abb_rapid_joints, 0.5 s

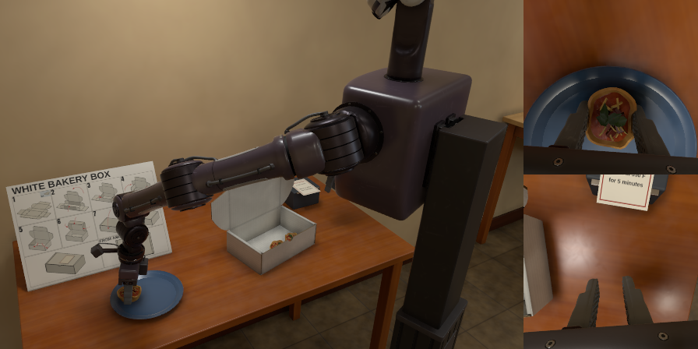R joints 42 76 -65 123 -67 -31 134, 380 -296 152, 22 -3 -97, -10 -99 0, 25. L joints 66 39 -102 46 -53 -3 150, 566 409 19, 9 11 -99, 75 -66 0, 44. Torso joints 856. Base. Camera -337 901 876, 59 -68 -44, -75 -66 2
T_ROB_R: MoveAbsJ [41.6,75.5,-65.1,123.4,-66.9,-31.0,134.2], vmax, fine, tool0;
T_ROB_R: g_MoveTo 25.2;
T_ROB_L: MoveAbsJ [66.2,38.6,-101.9,46.2,-53.5,-3.0,149.9], vmax, fine, tool0;
T_ROB_L: g_MoveTo 44.3;
Set_torso [855.9];
Set_base [0.0,0.0,0.0];

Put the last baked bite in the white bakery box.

T_ROB_R: MoveAbsJ [41.6,75.6,-65.1,123.4,-66.9,-31.0,134.2], vmax, fine, tool0;
T_ROB_L: MoveAbsJ [67.8,40.9,-101.1,50.0,-55.4,-4.3,150.5], vmax, fine, tool0;
T_ROB_L: g_MoveTo 43.7;
Set_base [0.0,-0.1,0.0];
